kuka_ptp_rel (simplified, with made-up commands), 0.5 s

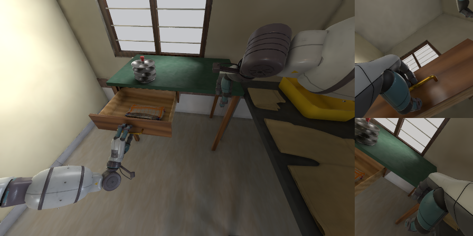R joints 139 52 -98 127 -122 77 -101, 697 -129 932, 6 0 -100, 100 1 6, 55, tips 21 20 153, 30 96 154, 6 96 154. L joints 68 67 -89 111 -89 -86 137, 636 329 699, 99 -3 -14, -14 0 -99, 42, tips 21 -27 153, 30 -89 155, 6 -89 155. Torso joints 286. Base. Head 7 46. Camera 256 10 1236, 69 8 -72, 12 -99 0

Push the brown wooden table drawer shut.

R: PTP_REL {A1 -0.06, A2 -0.09, A3 -0.02, A4 -0.28, A5 0.04, A6 -0.11, A7 -0.15}
R: GRIP(55.2)
L: PTP_REL {A1 0.98, A2 -1.40, A3 1.30, A4 -2.20, A5 1.06, A6 2.03, A7 0.73}
L: GRIP(42.0)
SET_base({forward -0.3, left 0.0, turn_left 0.03})
